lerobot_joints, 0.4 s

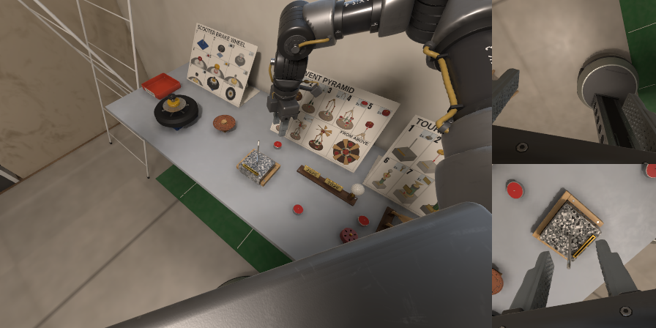R joints 109 30 -121 97 -67 14 -111, 551 -267 1021, 0 0 -100, -100 6 0, 46. L joints -27 140 32 101 -74 41 133, 475 421 1249, 0 0 -100, 0 -100 0, 110. Torso joints 805. Base. Head -17 54. Camera 122 -22 1491, 55 -17 -81, -30 -96 0
{"right_j1.pos": 109.3, "right_j2.pos": 30.4, "right_j3.pos": -121.4, "right_j4.pos": 97.3, "right_j5.pos": -67.1, "right_j6.pos": 13.7, "right_j7.pos": -111.3, "right_grip.pos": 42, "left_j1.pos": -27.3, "left_j2.pos": 140.1, "left_j3.pos": 32.4, "left_j4.pos": 101.2, "left_j5.pos": -73.8, "left_j6.pos": 40.8, "left_j7.pos": 133.4, "left_grip.pos": 100, "t1.pos": 805.3, "forward.pos": 0.0, "left.pos": 0.0, "turn_left.pos": 0.0, "pan.pos": -17.2, "tilt.pos": 54.5}

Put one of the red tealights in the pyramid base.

{"right_j1.pos": 109.4, "right_j2.pos": 30.2, "right_j3.pos": -121.3, "right_j4.pos": 97.4, "right_j5.pos": -67.2, "right_j6.pos": 13.9, "right_j7.pos": -111.3, "right_grip.pos": 42, "left_j1.pos": -26.8, "left_j2.pos": 139.5, "left_j3.pos": 32.3, "left_j4.pos": 101.9, "left_j5.pos": -73.9, "left_j6.pos": 40.5, "left_j7.pos": 133.5, "left_grip.pos": 100, "t1.pos": 805.3, "forward.pos": 12.4, "left.pos": -0.2, "turn_left.pos": -1.6, "pan.pos": -17.2, "tilt.pos": 54.5}
